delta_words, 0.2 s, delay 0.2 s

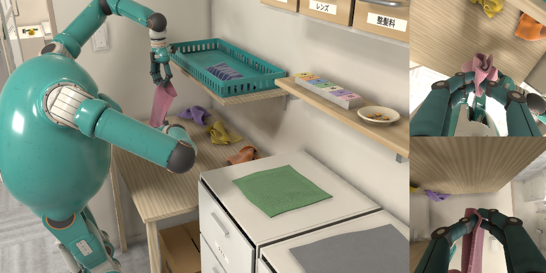R -200 722 1551, -36 35 86, -92 -1 -38, 0, tips 0 -6 143, 12 7 145, -12 9 145. L -178 538 1598, 2 100 0, 71 -1 -70, 3, tips 0 10 144, 12 -11 146, -12 -9 146. Base. Camera 868, -1 43 90, 100 3 0

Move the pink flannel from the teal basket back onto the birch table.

R right 6 up 2 near 10 tipnear 4 ccw 1 tipright 2t500510496i500493497m500490496 L down 3 tipnear 2 ccw 5 close 3t500489495i500511496m500510496 B500500500
